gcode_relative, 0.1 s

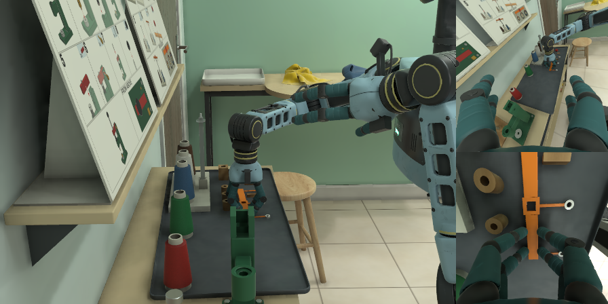R 456 -190 19, 1 0 -100, -100 -4 -1, 13, tips 19 -14 131, 19 15 131, -19 16 131, -19 -13 131. L 333 230 383, 48 -77 -42, -87 -39 -29, 112, tips 19 66 131, 19 -66 131, -19 -66 131, -19 66 131. Base. Camera 519 1091 621, -1 -94 -33, -100 2 -2

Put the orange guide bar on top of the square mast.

T1 G91 G1 X0.0 Y0.0 Z0.0 A0.0 B0.0 C0.0 S0.0
T1 M100 (thumb) 0.0 0.4 -1.3
T1 M100 (index) 0.0 -1.9 -1.1
T1 M100 (middle) 0.0 -1.9 -1.2
T1 M100 (ring) 0.0 1.8 -0.6
